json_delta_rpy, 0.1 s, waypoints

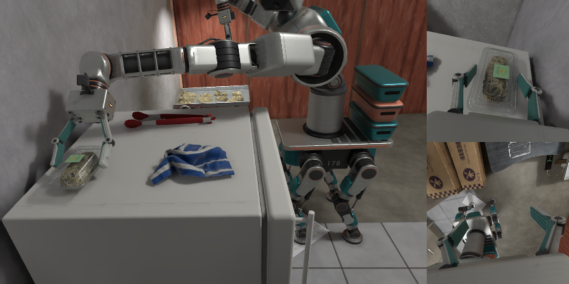R 467 -292 926, -16 1 -99, 0 -100 -1, 144. L 807 784 892, 2 79 -62, 100 -3 0, 101. Camera 442 1355 1238, 8 -88 -47, -100 -6 -7

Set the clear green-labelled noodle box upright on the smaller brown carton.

{"right": {"position": {"x": 0.8, "y": -8.0, "z": -0.6}, "rotation": {"roll": -0.6, "pitch": 0.0, "yaw": 0.0}}, "left": {"position": {"x": -8.5, "y": -6.9, "z": 32.2}, "rotation": {"roll": 0.1, "pitch": 0.3, "yaw": -0.6}, "grip": 0.68}}
